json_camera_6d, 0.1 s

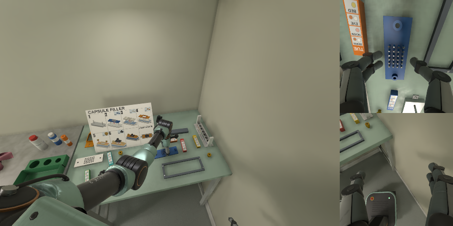R 313 440 498, 22 10 97, 95 21 -24, 126, tips 0 -75 146, 12 74 147, -12 74 147. L -27 245 887, 0 74 68, 24 66 -71, 57, tips 0 38 145, 12 -37 147, -12 -37 147. Base. Camera 823, 0 -74 -67
{"right": {"position": [0.313, 0.440, 0.498], "rotation": [0.230, -0.972, 0.053, 0.949, 0.212, -0.235], "gripper": 0.126, "thumb": [0.000, -0.075, 0.146], "index": [0.012, 0.074, 0.147], "middle": [-0.012, 0.074, 0.147]}, "left": {"position": [-0.027, 0.245, 0.887], "rotation": [0.970, -0.163, 0.183, 0.245, 0.657, -0.713], "gripper": 0.057, "thumb": [0.000, 0.038, 0.145], "index": [0.012, -0.037, 0.147], "middle": [-0.012, -0.037, 0.147]}, "base": [0.000, 0.000, 0.000]}

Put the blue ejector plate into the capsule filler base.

{"right": {"position": [0.313, 0.440, 0.498], "rotation": [0.230, -0.972, 0.053, 0.949, 0.211, -0.236], "gripper": 0.126, "thumb": [0.000, -0.075, 0.146], "index": [0.012, 0.074, 0.147], "middle": [-0.012, 0.074, 0.147]}, "left": {"position": [-0.030, 0.255, 0.896], "rotation": [0.969, -0.168, 0.179, 0.245, 0.655, -0.715], "gripper": 0.047, "thumb": [0.000, 0.033, 0.145], "index": [0.012, -0.031, 0.147], "middle": [-0.012, -0.031, 0.147]}, "base": [0.000, 0.000, 0.000]}
